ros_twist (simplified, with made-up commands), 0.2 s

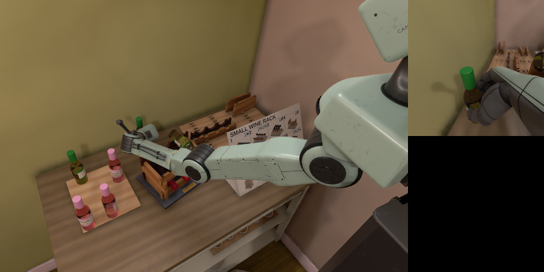R 817 262 87, 65 16 -74, 24 -97 0, 40, tips 19 28 148, 31 87 150, 8 86 149, -13 49 77. Base. Camera -141 429 1012, 63 -34 -70, -42 -91 6

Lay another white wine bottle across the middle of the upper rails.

twist: {linear: {x: 0.000, y: 0.001, z: 0.022}, angular: {x: 0.00, y: 0.00, z: 0.00}}
gripper: {position: 0.024}
thumb: {thumb_x: 0.004, thumb_y: 0.024, thumb_z: -0.012}
index: {index_x: -0.004, index_y: -0.025, index_z: -0.008}
middle: {middle_x: -0.001, middle_y: -0.020, middle_z: -0.007}
ring: {ring_x: 0.000, ring_y: 0.003, ring_z: -0.007}
cmd_vel: {linear: {x: 0.000, y: 0.000}, angular: {z: 0.00}}
